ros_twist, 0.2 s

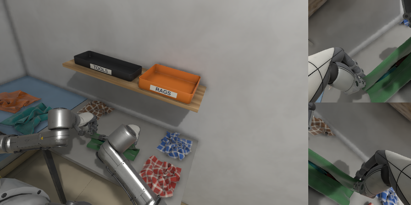R 566 -103 119, 17 3 -99, 97 19 17, 0, tips 18 45 133, 24 59 135, 6 56 134, -11 54 131. L 546 95 106, 17 0 -98, -98 0 -17, 0, tips 18 -45 133, 25 -59 136, 6 -56 135, -11 -51 132. Base. Camera 62 -352 752, 78 25 -57, 38 -91 13

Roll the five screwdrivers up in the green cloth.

right_twist: {linear: {x: -0.030, y: -0.002, z: -0.017}, angular: {x: 0.02, y: -0.03, z: 0.00}}
right_gripper: {position: 0.000}
right_thumb: {thumb_x: 0.000, thumb_y: 0.000, thumb_z: 0.000}
right_index: {index_x: 0.000, index_y: 0.000, index_z: 0.000}
right_middle: {middle_x: 0.000, middle_y: 0.000, middle_z: 0.000}
right_ring: {ring_x: 0.000, ring_y: 0.000, ring_z: 0.000}
left_twist: {linear: {x: -0.026, y: -0.001, z: -0.018}, angular: {x: 0.01, y: -0.02, z: 0.00}}
left_gripper: {position: 0.000}
left_thumb: {thumb_x: 0.000, thumb_y: 0.000, thumb_z: 0.000}
left_index: {index_x: 0.000, index_y: 0.000, index_z: 0.000}
left_middle: {middle_x: 0.000, middle_y: 0.000, middle_z: 0.000}
left_ring: {ring_x: 0.000, ring_y: 0.000, ring_z: 0.000}
cmd_vel: {linear: {x: 0.000, y: 0.000}, angular: {z: 0.00}}
